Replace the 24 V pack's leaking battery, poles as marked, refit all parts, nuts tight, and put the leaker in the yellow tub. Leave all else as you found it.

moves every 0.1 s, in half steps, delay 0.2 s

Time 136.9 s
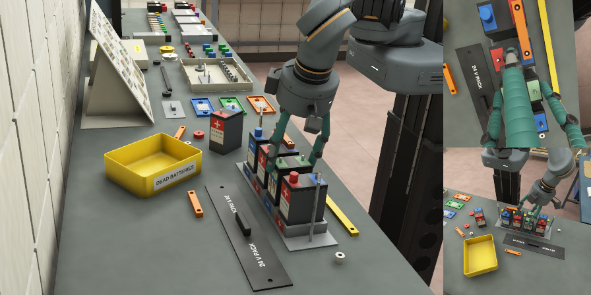C526 R538609470492595530571484569082e565507493

R501416498
R500420497
R497428500499496502500
R493434502499492502500
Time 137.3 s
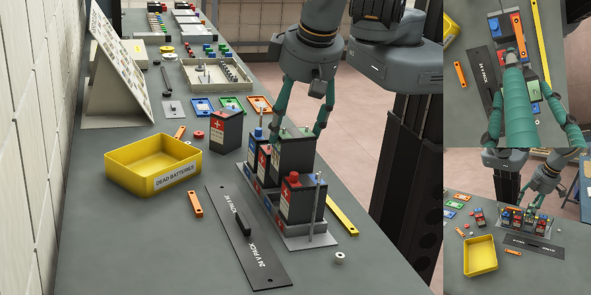C526 R538592470492595530571484569082e568502498

R487448507500490500500
R476460511500488500500
R457472519500486500500
R442482526500486500500
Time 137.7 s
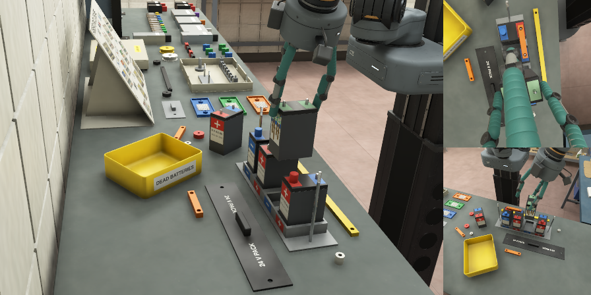C526 R535581471490595529565484574082e568498501

R423492536497486500500
R411504542497484500500
R406512546500486500500
R403516546500486500500
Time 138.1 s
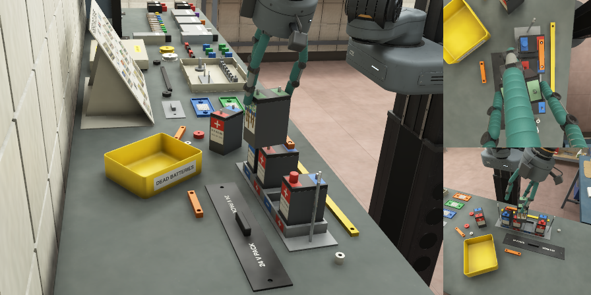C526 R518580478486595528556484581082e561499506

R401516545499484502500
R403516546499484502500
R406516546497486500500
R404516544497486500500
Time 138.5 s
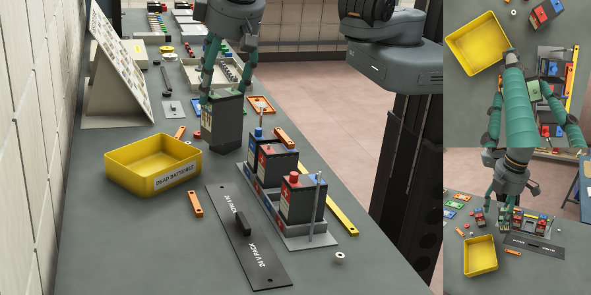C526 R496585488483595527546484587082e548503511

R405516543499486502500
R415516540499484502500
R431514533499484502500
R451512523499486502500
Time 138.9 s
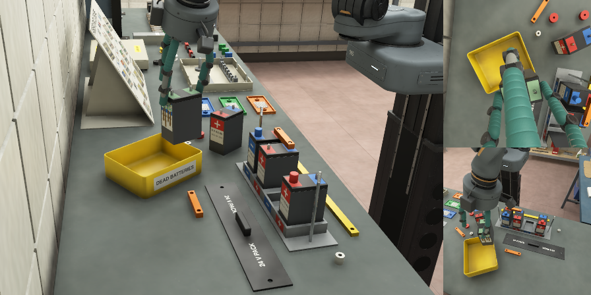C526 R476590497481595524537484592082e536511516

R473516512500488500500
R489518504500490500500
R498510499
R503500500498498499500
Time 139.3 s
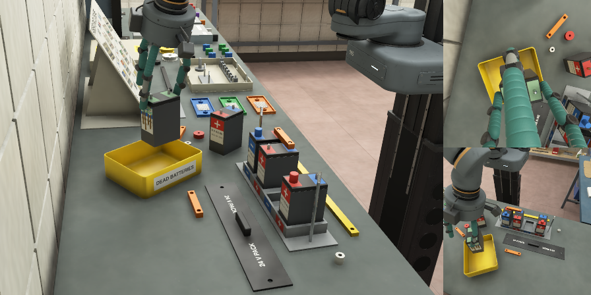C526 R468594501478595523528484595082e531515518

hold
hold
hold
hold
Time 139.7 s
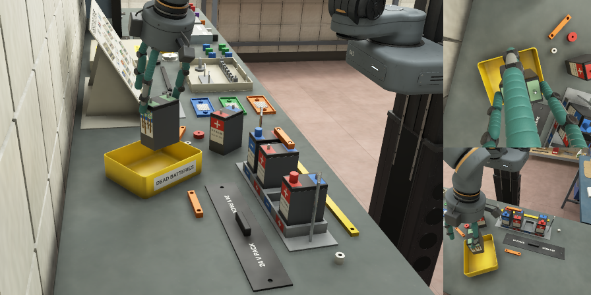C526 R468595501478595522527484595082e531515519

hold
R504494501
hold
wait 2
R503512500
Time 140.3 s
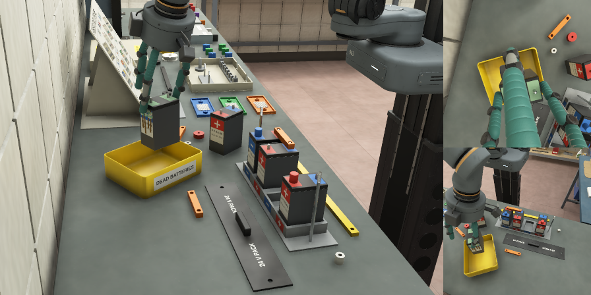C526 R468595501478595522527484595082e531515519

R504530498
R506544499
R504546498
R503542500
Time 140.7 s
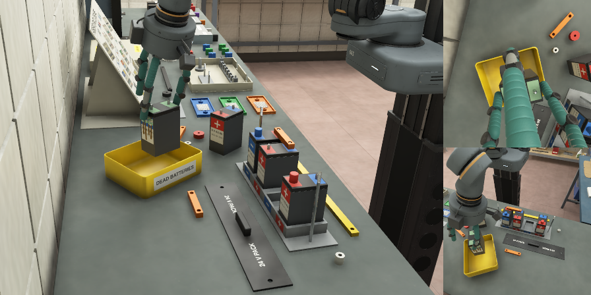C526 R468602501478595522527484595082e531516518

R502536501
R503528502
R503522502500500500516
R503510500
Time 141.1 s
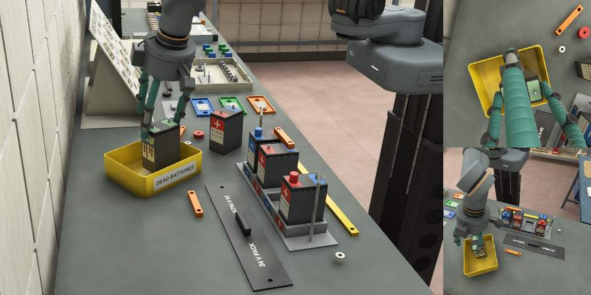C526 R468611500478595522527484595082e529520517

R503500500
hold
hold
hold
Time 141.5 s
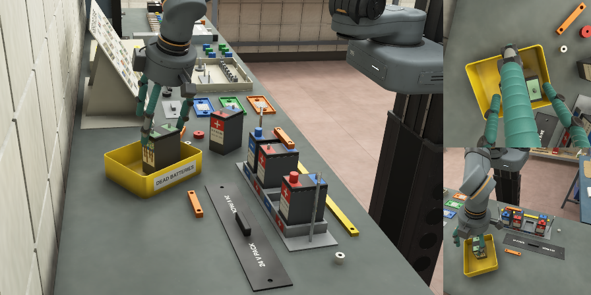C526 R469612501478595522527484595098e529520517

hold
hold
hold
hold
R498500499
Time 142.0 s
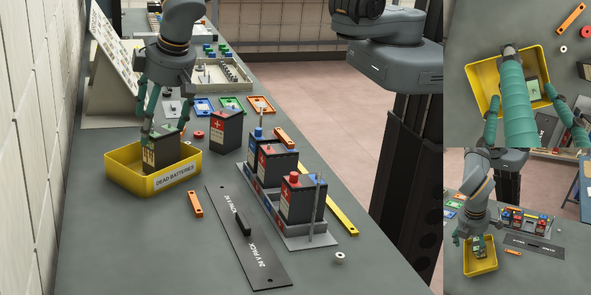C526 R469613501478595522527484595098e529520517

hold
hold
hold
R502478501500498500500
R507456508
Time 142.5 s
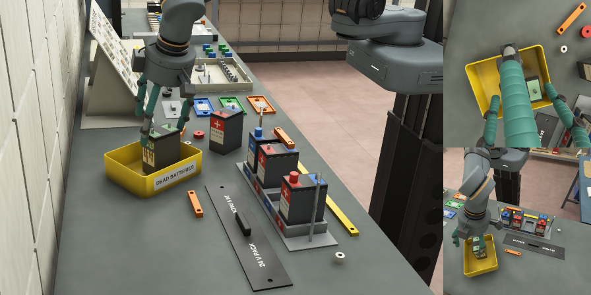C526 R468613501478595522527484595098e529521517

R519446518500498500500
R533446529500498500500
R549454544500498500500
R564466555
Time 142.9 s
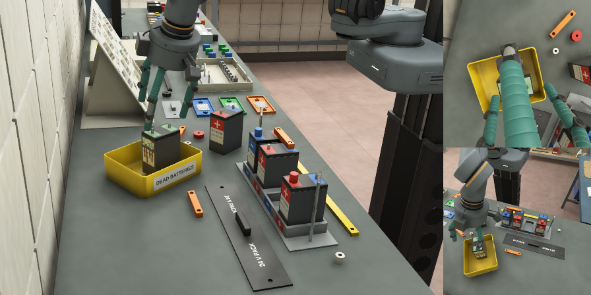C526 R472602504477595521525485596098e533510521

R575482564501498498500
R580492570
R583498573500498497500
R580502570
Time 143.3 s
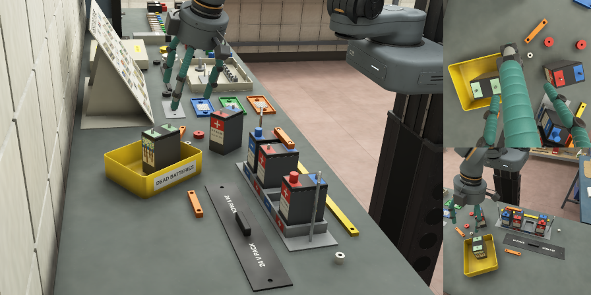C526 R487597518476595521523485596098e545494531

R571506561502498497500
R556510549
R535520530
R518524516501500498500
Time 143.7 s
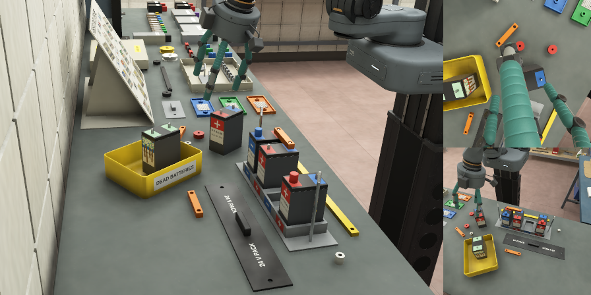C526 R502598531476595520521485597098e555486540

R508518506
hold
R500500500
hold
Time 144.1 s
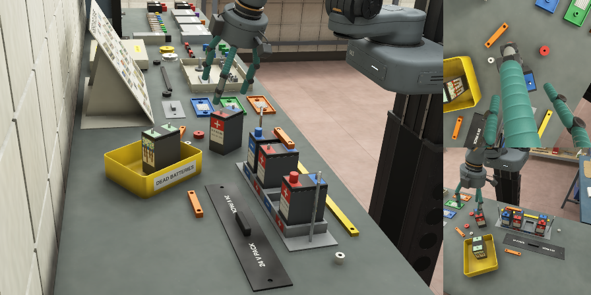C526 R505602534477595520521484596098e554487540

hold
hold
R498518499500498500500
R496534499500496500500
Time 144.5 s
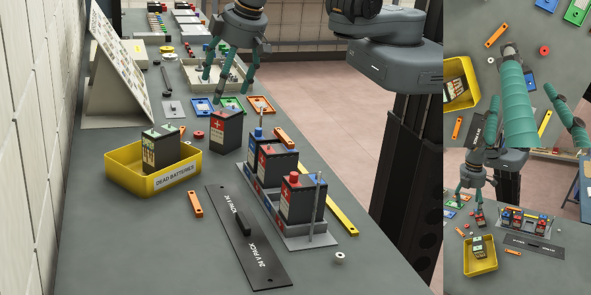C526 R505601534477595521521484596098e554487540

R496542499
R497542500500498500500
R500536500
R501526498
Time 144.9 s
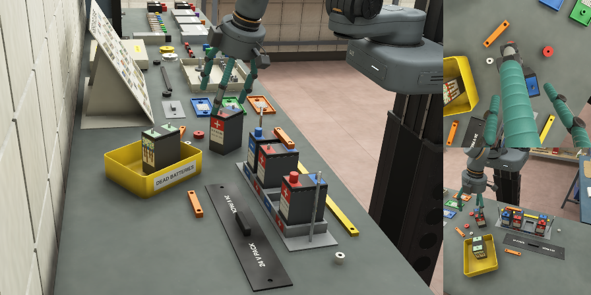C526 R504610533477595520519484597098e548491536

R501514498
R500504500
hold
R500500500500500500472
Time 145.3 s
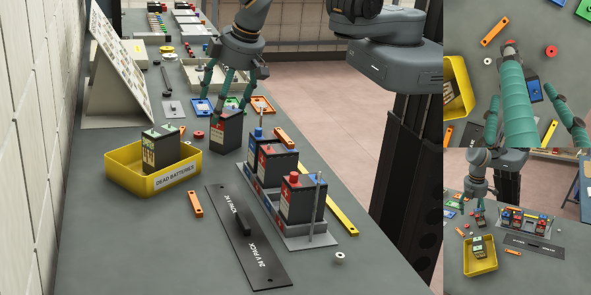C526 R504614533476595520519484597098e546492534

R500500500
hold
hold
hold
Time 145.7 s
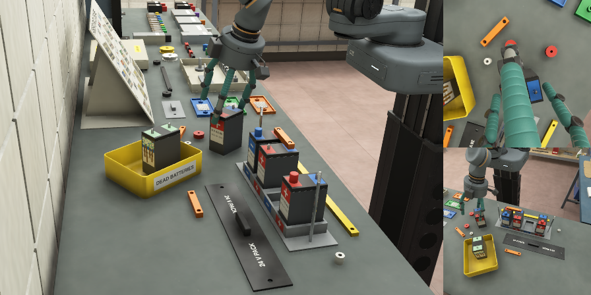C526 R504614533476595520519484597086e546492535

hold
hold
hold
hold
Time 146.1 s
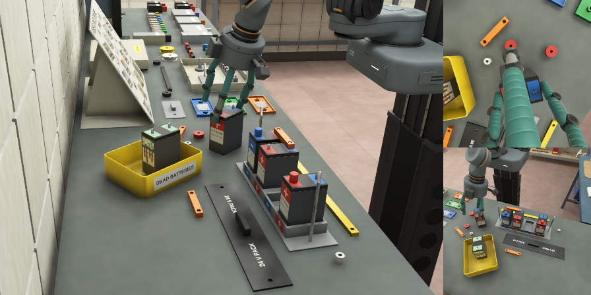C526 R504614533476595520519484597082e546492535

hold
R500482500500494500500
R500464500500488500500
R501450496498478499500
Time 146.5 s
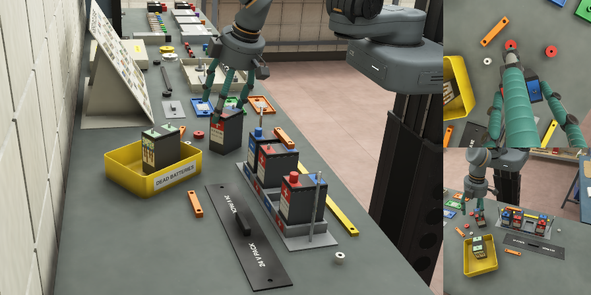C526 R504613533476595520517484597082e547492535

R503438492497470500500
R501436488499466502500
R501442483500464500500
R501446476500464500500
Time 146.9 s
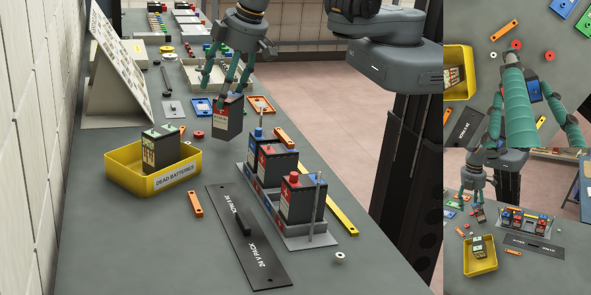C526 R504601532473595514497485599082e556485542

R502448471500464500500
R505450468499464502500
R507454462497464500500
R508460458500464500500
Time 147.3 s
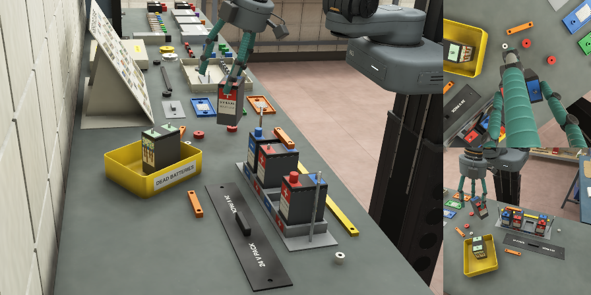C526 R505590526470595506470484594082e564482548

R506464454500464500500
R505470451500464500500
R507472449498464499500
R508476448497464500500
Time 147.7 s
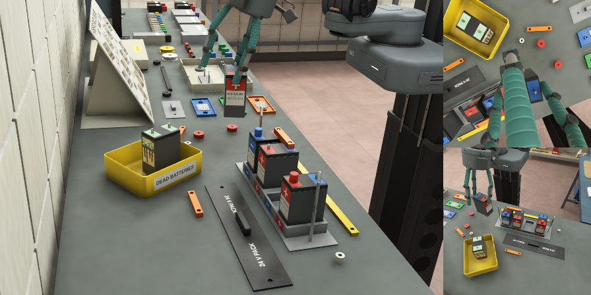C526 R506583516469595498445484582082e567481550

R509480446499464502500
R509484446500464500500
R510486445501464498500
R509488446500464500500
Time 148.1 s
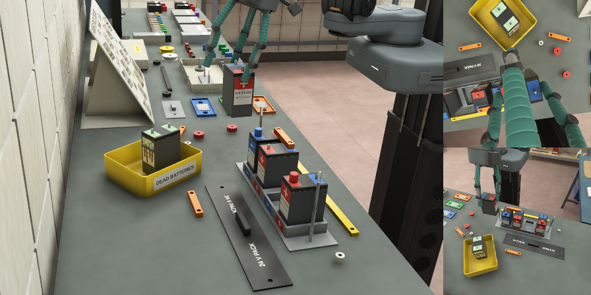C526 R508579504471595489425484564082e567482549

R510488445497464500500
R510490445498464499500
R510492445500464500500
R510496445500464500500
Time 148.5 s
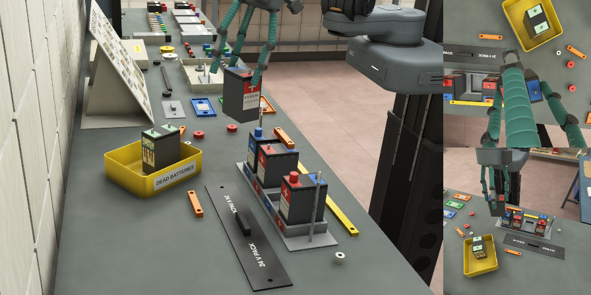C526 R511577492475595482410484541082e564483546

R510498445500464500500
R509498446500466500500
R510500445498464499500
R511504447498464499500
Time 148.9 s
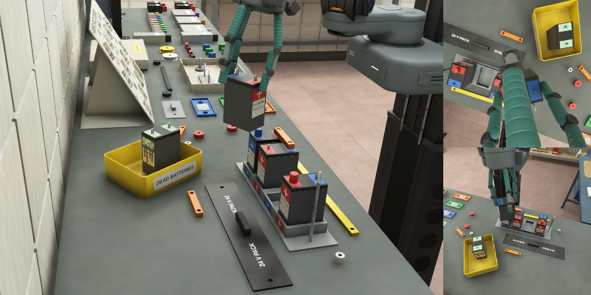C526 R513578479481595476402484515082e561485540

R511508447500464500500
R512510449500464500500
R512516449500464500500
R509522453499464502500
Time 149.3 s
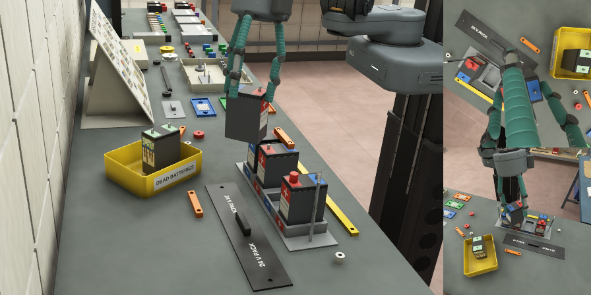C526 R515580467489595472402485487082e556490533

R508526458500464500500
R507532465500466500500
R509538469500466500500
R507544478500464500500
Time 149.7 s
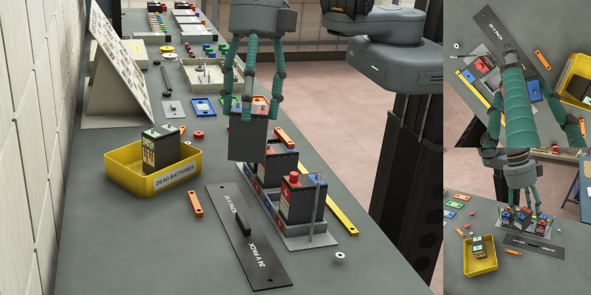C526 R517587457497595469409485461082e551496525

R504546485500464500500
R502542494500466500500
R503534500502468501500
R502516501502480501500
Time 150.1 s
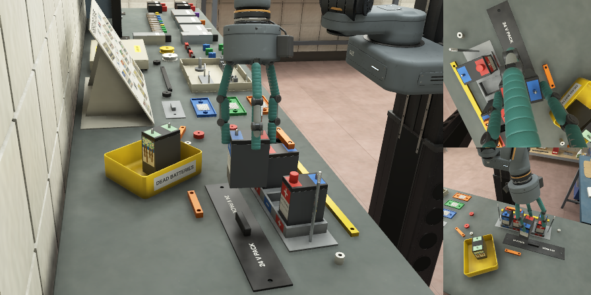C526 R518598453506595469423485438082e545504520

R502500501
hold
hold
hold
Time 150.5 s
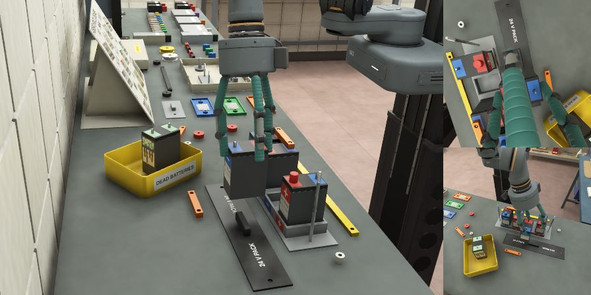C526 R518601453508595470429485431082e544506519

hold
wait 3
R517494508
R533494513
R546494516
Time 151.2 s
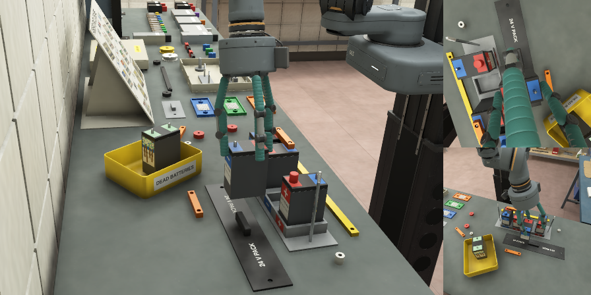C526 R519601453508595470429485432082e545505519

R550494517
R553494516
R554496515
R552498515
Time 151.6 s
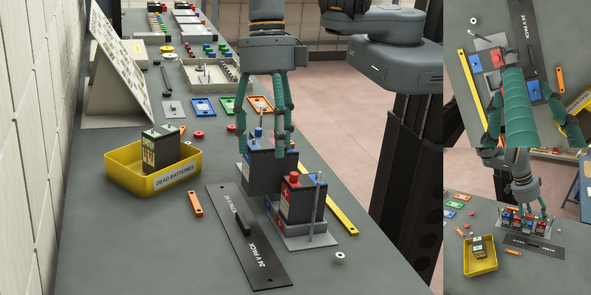C526 R530601457508595470429484432082e550500523

R544502515
R531508509
R519516508
R509518505
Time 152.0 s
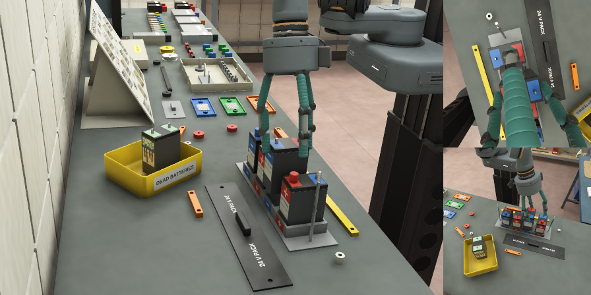C526 R539602459508595470429484432082e555497524

R503516502
R502514501
R502514501
R500514503502500501500
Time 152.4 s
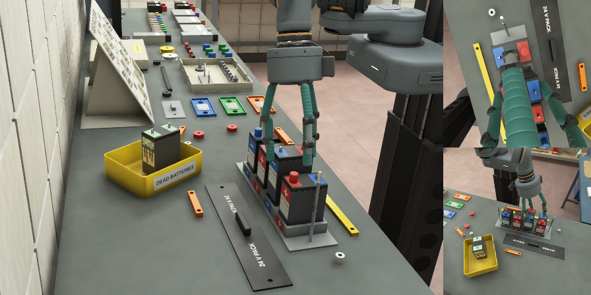C526 R541607459508595470429485432082e554499523

R499516504
R500514503
R500512503
R502506504
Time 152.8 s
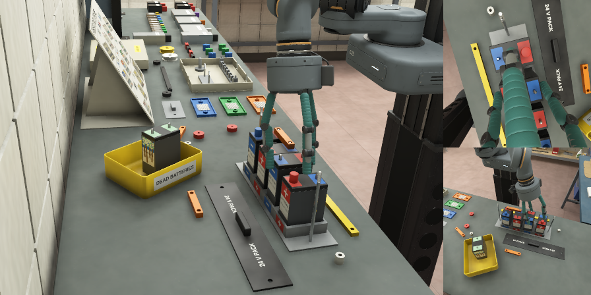C526 R540611459508595470429484432082e554501521

hold
hold
R500500503500500500516
hold
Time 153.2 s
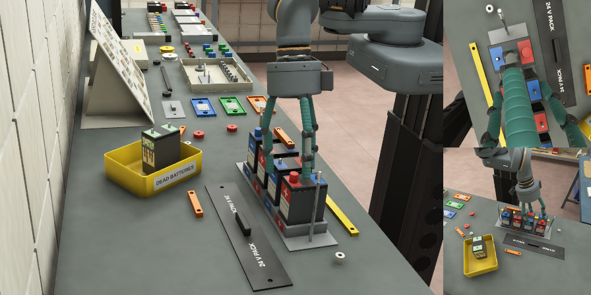C526 R541613459508595470429484431082e553502521

hold
hold
hold
hold
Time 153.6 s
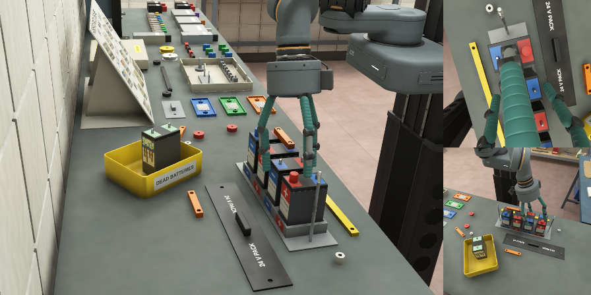C526 R541612460508595470429484432098e553502521

hold
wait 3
R498500499
hold
hold
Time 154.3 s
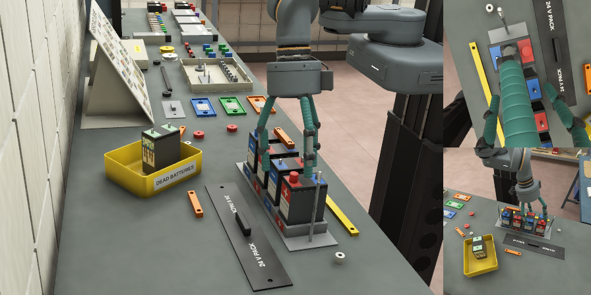C526 R541613460508595470429484432098e553502521

R501500498
hold
R500496500
R500478500
R500460500500502500500
R503456502503508500500
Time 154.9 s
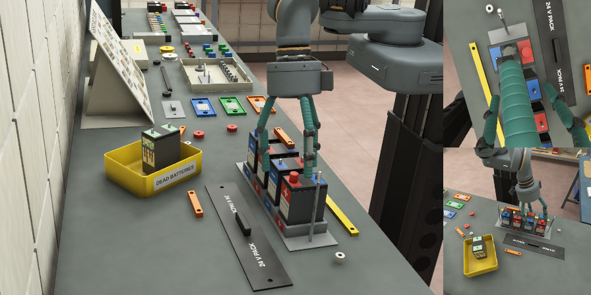C526 R541612459508595470429484431098e554501521

R506460502504514501460
R516472502504524501460
R523484506507530501460
R529490508507532501460
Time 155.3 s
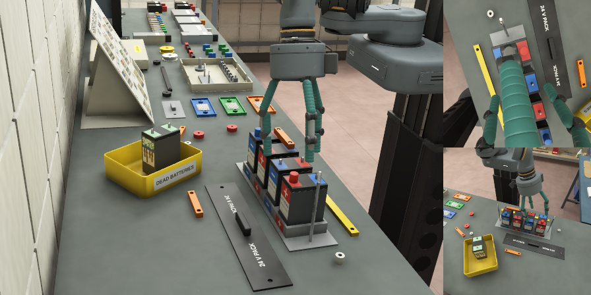C526 R541603460505596471424485437096e558495524

R531494506507534501460
R532498508508534499462
R532500508508534499500
R531500506507534498500
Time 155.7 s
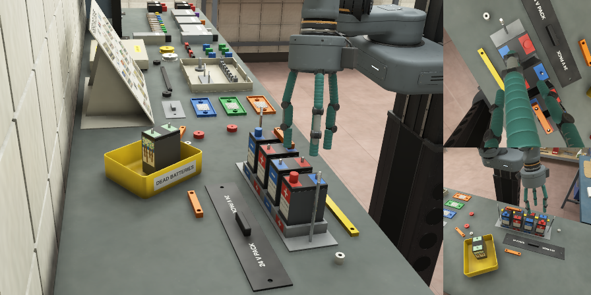C526 R548601461498597475410487458063e566491522

R532500508507534498500
R531506509507534498500
R529512508507534498500
R525520507507534498500
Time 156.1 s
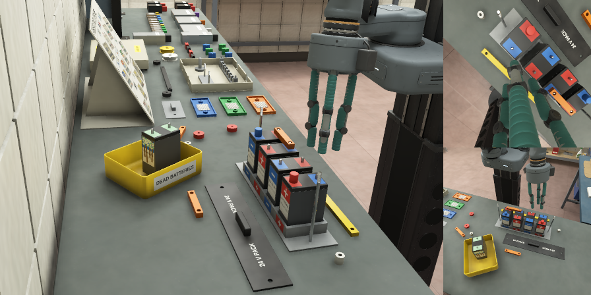C526 R555601463494598481402490481039e571490520

R522524504507534498500
R519528505505534497500
R516528505505532497500
R512530504507532495500
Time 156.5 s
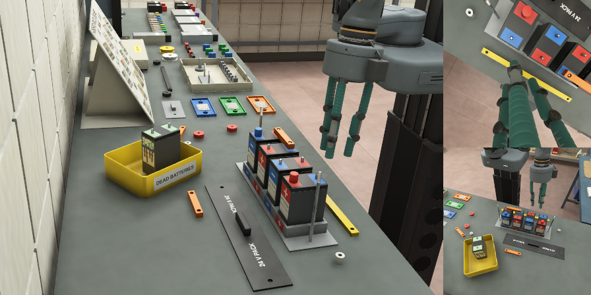C526 R560605465492599488401493507039e575491514

R510530503505534494500
R508532503504534495500
R506532502504532495500
R504532501504532495500
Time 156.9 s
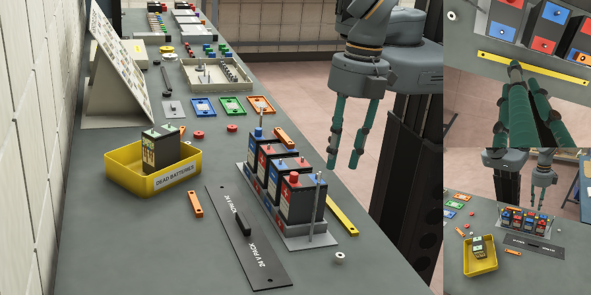C526 R563612466493600494405495532039e575495507

R504532501502534494500
R504534501502534494500
R502532501502532494500
R502532501501528496500
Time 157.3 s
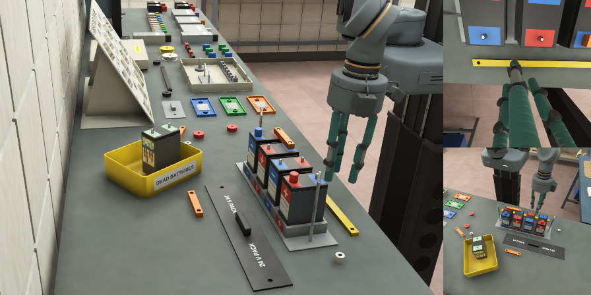C526 R564620466496600499416498555039e573500502

R500528500501522496500
R500516500500512497500
hold
R502500501
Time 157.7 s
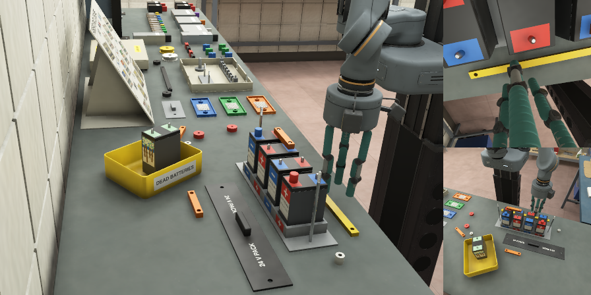C526 R564626466500600501428500570039e571504498

R502500501500500500500
R500502500
R498514499
R500526500
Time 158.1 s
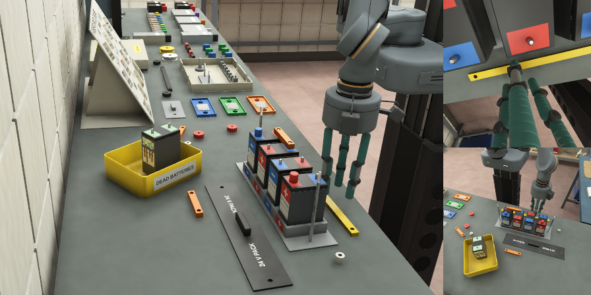C526 R564626466500600500429500570039e571504498

R500530500
R501530498
R500526500
R500520500
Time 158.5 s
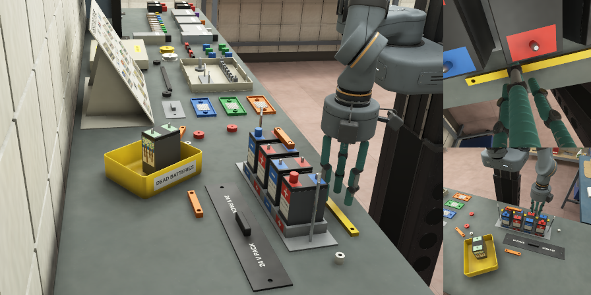C526 R564632466500600500429500570039e571508495

R500512500
hold
hold
R500500500500500500475
